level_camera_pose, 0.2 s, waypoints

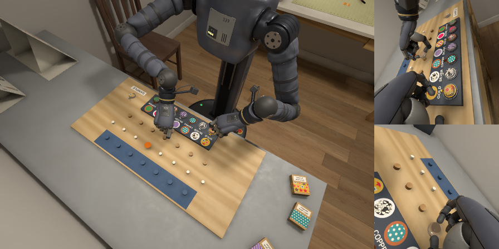R -67 716 430, 0 100 -1, -13 -1 -99, 14, tips 17 27 107, 18 66 108, 7 45 63, -10 42 56, -22 42 51. L 151 695 417, -1 100 0, 100 1 -8, 24, tips 16 -20 106, 16 -74 107, 6 -44 74, -10 -40 66, -22 -39 59. Base. Camera 1582, 0 84 54, 100 -1 0
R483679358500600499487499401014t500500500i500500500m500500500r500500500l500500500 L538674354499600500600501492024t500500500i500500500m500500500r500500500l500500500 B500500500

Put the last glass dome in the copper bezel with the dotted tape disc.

R495679366500600500503500400000t500503498i501496498l501499501 L538674354500600500600500493025i500500501l501499499
